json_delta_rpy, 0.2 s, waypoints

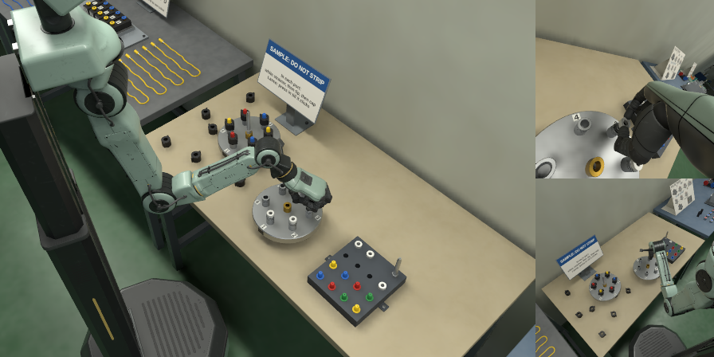R 573 -165 981, 2 -1 -100, 81 -58 2, 7, tips 23 37 128, 24 73 130, 8 54 76, -13 51 67. Base. Camera 41 -1093 2328, 25 60 -75, 92 -39 0

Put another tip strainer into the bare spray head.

{"arm": {"position": {"x": 0.0, "y": 0.0, "z": -14.1}, "grip": 0.00, "thumb": {"thumb_x": 0.6, "thumb_y": 4.5, "thumb_z": -1.9}, "index": {"index_x": 0.8, "index_y": -5.0, "index_z": -2.3}, "middle": {"middle_x": 0.0, "middle_y": 0.1, "middle_z": 0.0}, "ring": {"ring_x": 0.0, "ring_y": -0.8, "ring_z": 0.4}}}
